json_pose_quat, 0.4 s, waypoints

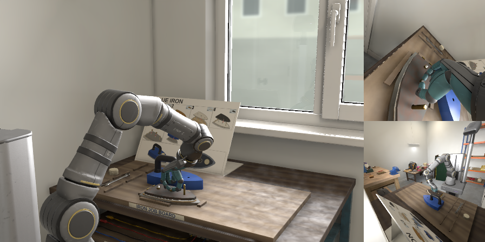R 480 -40 39, 0 1 -100, 30 96 1, 2, tips 15 27 90, 16 46 91, 6 37 54. Base. Camera -578 -574 498, 89 42 -19, 42 -91 -1
{"arm": {"position": [0.480, -0.040, 0.039], "rotation": [0.003, -0.149, -0.989, -0.003], "gripper": 0.002, "thumb": [0.015, 0.027, 0.090], "index": [0.016, 0.046, 0.091], "middle": [0.006, 0.037, 0.054]}, "base": [0.000, 0.000, 0.000]}

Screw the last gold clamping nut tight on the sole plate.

{"arm": {"position": [0.479, -0.043, 0.039], "rotation": [0.004, -0.608, -0.794, 0.000], "gripper": 0.000, "thumb": [0.015, 0.033, 0.088], "index": [0.017, 0.038, 0.088]}}
